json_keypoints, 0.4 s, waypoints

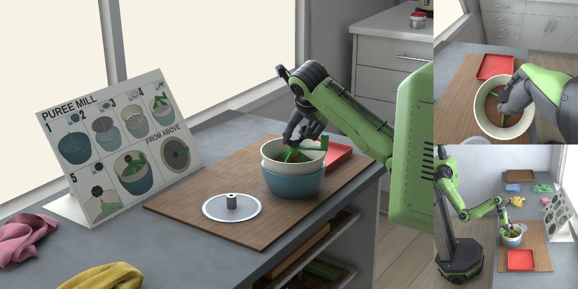R 583 -415 148, 48 13 -87, -18 -95 -24, 21, tips 15 22 124, 15 72 125, 7 44 74, -10 41 65. Base. Camera -189 808 764, 59 -70 -40, -78 -62 -5
{"arm": {"points": [525.4, -431.0, 252.4, 586.9, -396.0, 153.3, 579.4, -434.9, 143.3], "thumb": [15.1, 21.8, 124.1], "index": [14.8, 71.8, 125.0], "middle": [6.6, 43.6, 74.2], "ring": [-10.0, 40.7, 65.4]}, "base": [0.0, 0.0, 0.000]}

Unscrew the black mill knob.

{"arm": {"points": [528.9, -432.5, 251.7, 586.5, -398.4, 150.5, 580.3, -432.3, 141.8], "thumb": [15.2, 26.3, 124.1], "index": [14.8, 71.3, 125.1], "middle": [6.6, 43.7, 73.7], "ring": [-10.0, 40.7, 65.5]}}
